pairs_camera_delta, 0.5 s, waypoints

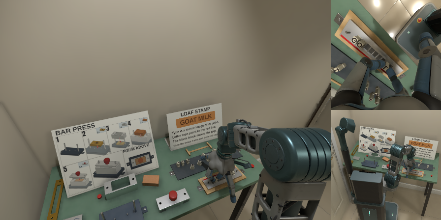R 232 309 730, -1 83 56, -93 20 -32, 11, tips 0 -16 157, 111 0 148, 0 15 158, -112 0 148. Base. Camera 1474, 0 -85 -53

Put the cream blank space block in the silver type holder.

position x=+0 y=-35 z=+17 rotation rx=-0.8 ry=+1.5 rz=+0.3 grip=+16 thumb thumb_x=+0 thumb_y=-8 thumb_z=+0 index index_x=+11 index_y=+0 index_z=-9 middle middle_x=+0 middle_y=+8 middle_z=-1 ring ring_x=-12 ring_y=+0 ring_z=-9 | base forward=+0 left=+0 turn_left=+0.0
